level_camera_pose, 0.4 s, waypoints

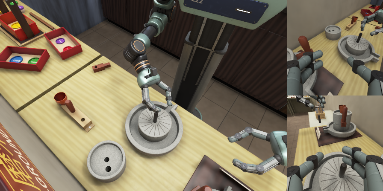R 87 525 331, 45 42 -78, -85 -5 -52, 38, tips 0 -33 145, 12 22 146, -12 23 146. L 287 479 154, -86 50 8, 9 0 100, 50, tips 0 34 146, 12 -33 147, -12 -33 147. Base. Camera 1491, 3 81 58, 100 -4 0
R522631333545542422415495448038t500500500i500500500m500500500 L572620288414550508509500600050t500500500i500500500m500500500 B500500500

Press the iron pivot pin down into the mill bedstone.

R522632333545543422414500450030t500508499i500498500m500498499 Lt500501500
